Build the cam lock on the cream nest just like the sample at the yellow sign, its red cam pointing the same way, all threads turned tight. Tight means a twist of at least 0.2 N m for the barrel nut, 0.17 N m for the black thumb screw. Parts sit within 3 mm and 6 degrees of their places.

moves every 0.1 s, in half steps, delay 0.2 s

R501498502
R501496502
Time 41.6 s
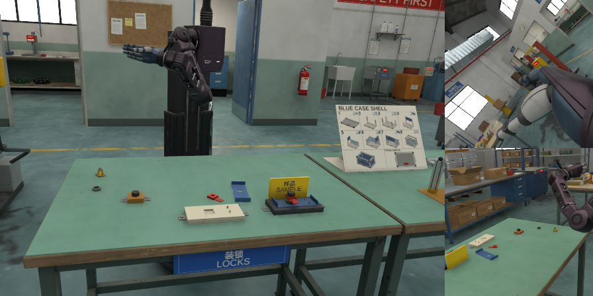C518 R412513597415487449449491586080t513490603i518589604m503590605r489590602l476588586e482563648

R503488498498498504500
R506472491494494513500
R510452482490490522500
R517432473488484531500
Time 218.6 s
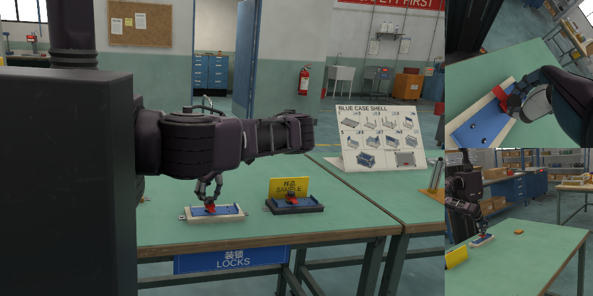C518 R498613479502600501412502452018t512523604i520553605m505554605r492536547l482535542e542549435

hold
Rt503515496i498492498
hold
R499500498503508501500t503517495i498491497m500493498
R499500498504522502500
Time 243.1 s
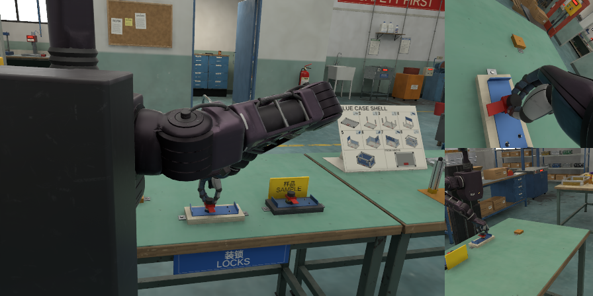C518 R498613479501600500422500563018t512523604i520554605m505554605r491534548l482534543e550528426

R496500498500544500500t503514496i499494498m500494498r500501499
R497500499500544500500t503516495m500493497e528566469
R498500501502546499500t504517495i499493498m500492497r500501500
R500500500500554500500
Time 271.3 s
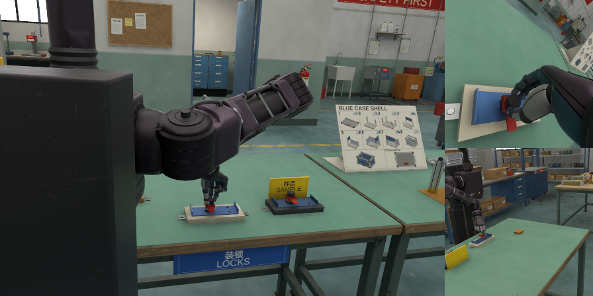C518 R499614479501600500540500591018t512523604i520554605m505553605r492534554l482533549e539529437

R499498498500520500500r500500498
R497498499500532500500r500500498l500500498
R497498499500538500500m499490496r500500498l501501498
R499498498500538500500
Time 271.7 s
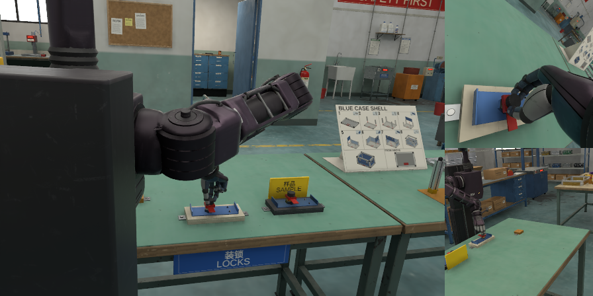C518 R499614479501600500550500586017t511523604i521553605m505553605r492534552l482533547e537530439

R499498498500540500500t506522493m499489496r500500498l500500498e477502519
R499498498500540500500t508525491i497487496m500488495r499500498l500500498
R499498498500540500500t510528489i497486495m500486494e470492521
R499498498502540499500t511529488i497485494m499485493r500501499l500501499e464488522
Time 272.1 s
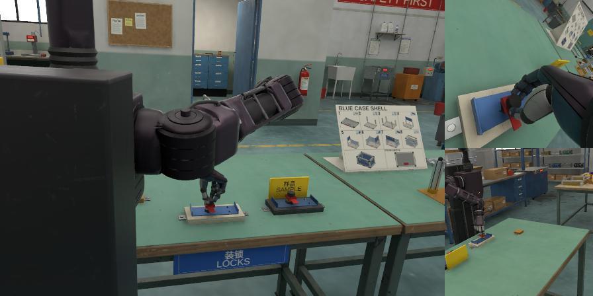C518 R498614479500600500568500573016t508524604i521552605m505553605r492534550l482534545e533531442

R499498498502540499500t512529488r500501499e460480522
R499498498500540500500e460484520
R499498498500540500500t514529487r500501499e464484517
R499498498499534498500
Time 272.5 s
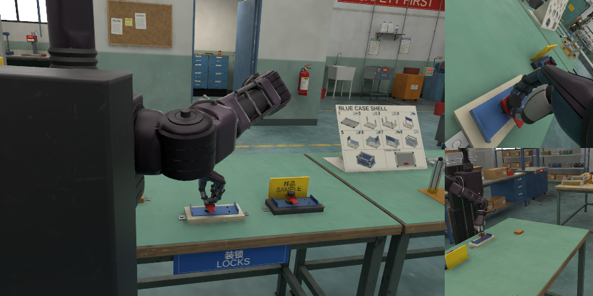C518 R499614479500600501585499553015t506524603i521551605m504552605r492534548l482535543e526528446

R499498498499522498500
Rt516529487r500501499
hold
hold
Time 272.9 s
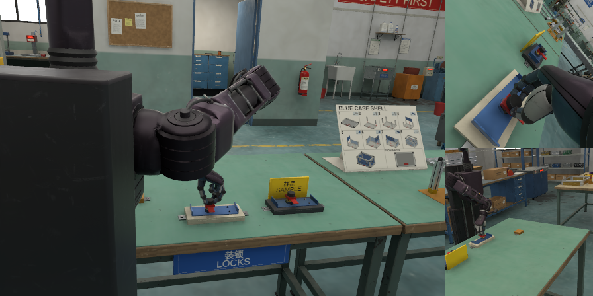C518 R498614479501600500593499536015t506524603i522551605m504552605r492535547l482535543e522527448

Rt511519494i497491497m501492496
Rt502503500i499498500m500499500
Rt500498500i500502500m500502500
Rt500497500i500504500m499503500
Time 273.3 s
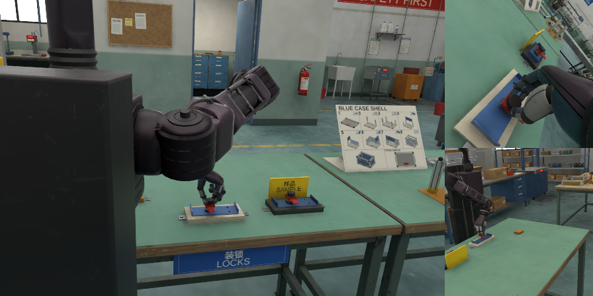C518 R498614479501600500593499536016t506523604i522552605m504553605r492536547l482535543e522527448

Rt502493500i500508500m499508500r500499501l500500501
Rt505491500i499511500m500509500r500498503l500499503
Rt505494500i499508500m501507500r500498505
Ri499504500m502504500l500499505
